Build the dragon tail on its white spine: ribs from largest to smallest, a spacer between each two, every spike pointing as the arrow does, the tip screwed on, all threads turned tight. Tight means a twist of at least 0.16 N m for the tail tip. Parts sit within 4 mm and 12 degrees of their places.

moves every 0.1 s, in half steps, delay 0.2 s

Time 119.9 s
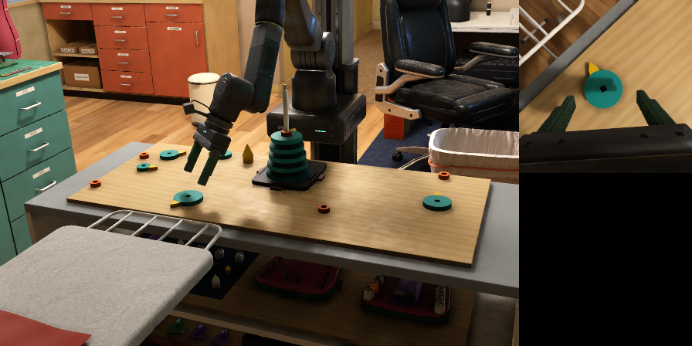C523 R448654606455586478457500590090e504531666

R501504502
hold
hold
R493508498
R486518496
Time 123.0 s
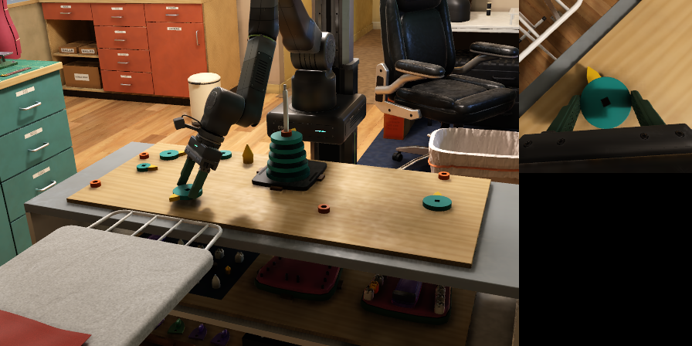C523 R442655603454587480460500592072e502533665

R519426534501564496500
R529436535501564498500
R539442534502564499500
R550444533502566499500
R556444533502566501500
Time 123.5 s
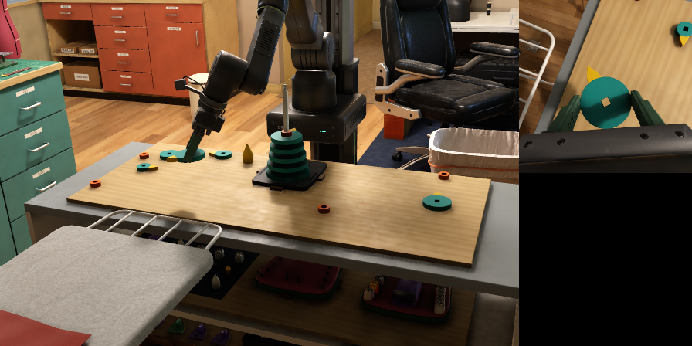C523 R447635611453588503510502599072e511524671

R558446535503566503500
R560446534501564502500
R558448533501564502500
R557448531501566502500
R557450529500566500500
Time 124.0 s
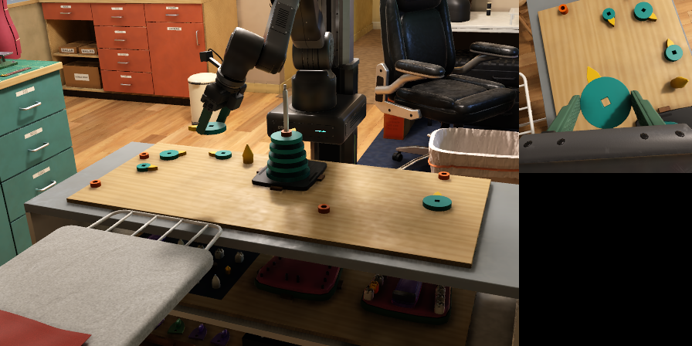C523 R462620619462588529564502577072e518521673

R557448529499566498500
R558448526501566498500
R557446524501566498500
R559446522501566498500
R559448522501566498500
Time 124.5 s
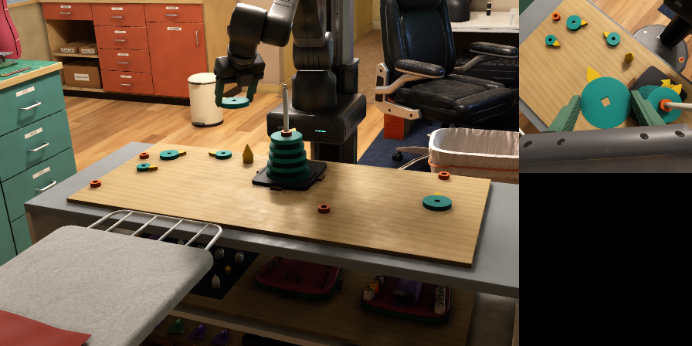C523 R478607625486588545596501528072e520517677

R560452519501566498500
R562460517502566499500
R562468517502564499500
R561482515502562499500
R557494514502560499500
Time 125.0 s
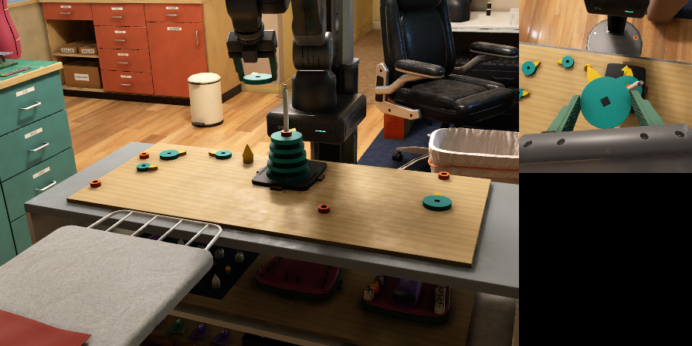C523 R494595630515588545595500469072e521512684

R549506510502550499500
R538514507501538498500
R525520505501524498500
R511518503502514499500
R505512503
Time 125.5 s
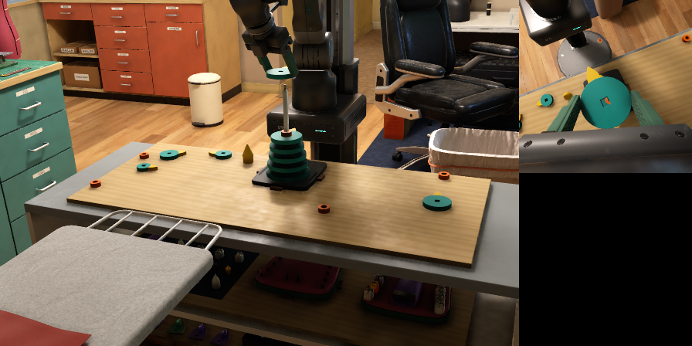C523 R507596632535587535572500431072e522509690

hold
hold
hold
R499504502497498505500
R499510502496498507500
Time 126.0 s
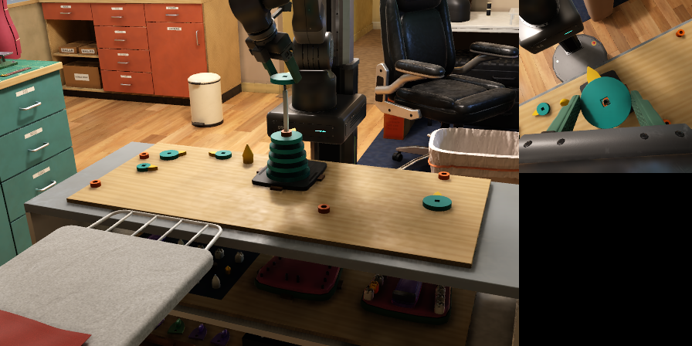C523 R508598632536587535569500428072e522509689

R501516504
R501520504
R501524502
R501528502
R501540502
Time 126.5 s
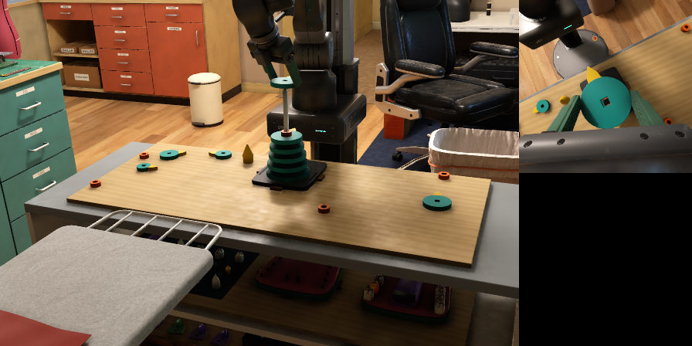C523 R508602632533588534570501428072e523509689

R499554502
R499572502
R501584502
R501580502
R501566502
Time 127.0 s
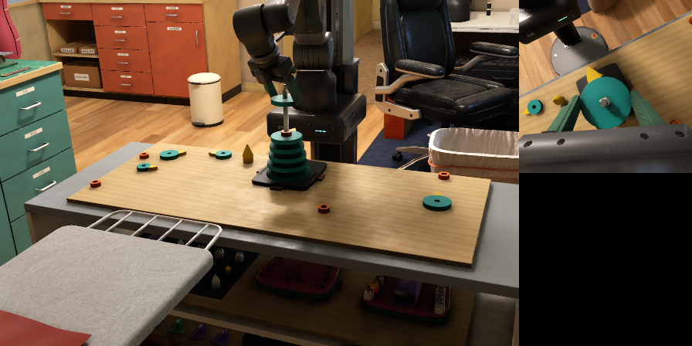C523 R508617632533588534570501428072e521514681

R501544502499500502500
R501526502501500502517
R501512502500500500500
hold
hold
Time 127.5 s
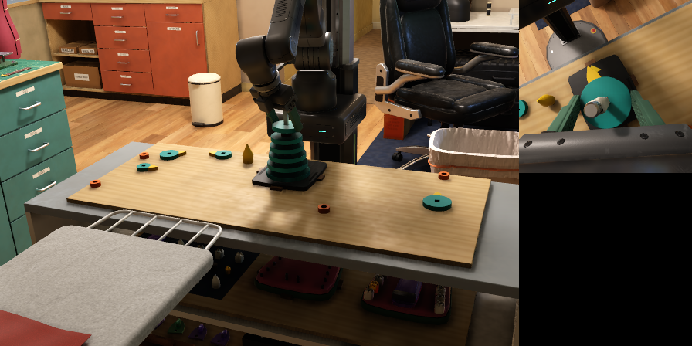C523 R508630632532588534570502428072e520518676

hold
hold
hold
hold
R494490495
R484480490
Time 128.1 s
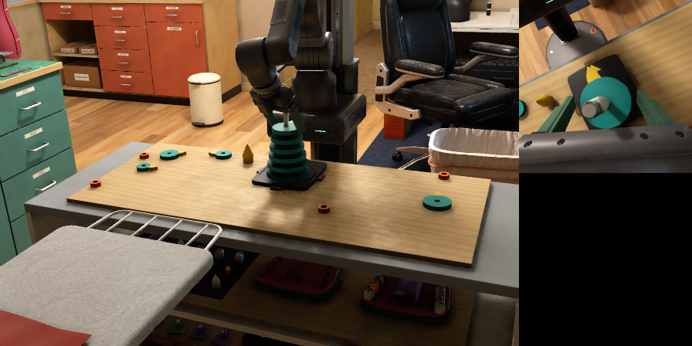C523 R508631632533588534570502428089e520518676

R464466486500496500500
R444460488502492499500
R420468505503482497500
R401484526507474496460
R392504543510470497460
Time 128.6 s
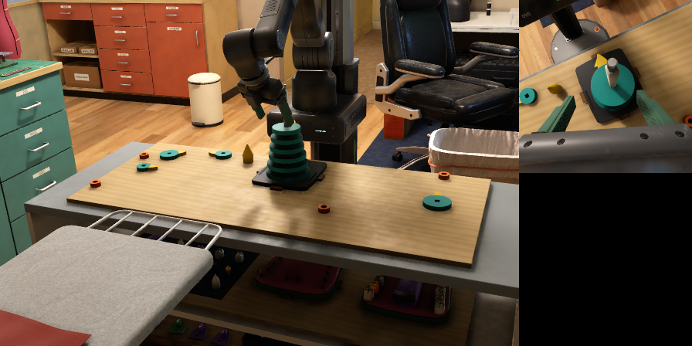C523 R496623630531588537575502433089e515519676

R390520552511468497460
R391532556514466498461
R393538555515466500500
R395540554515468500500
R393540555515468500500
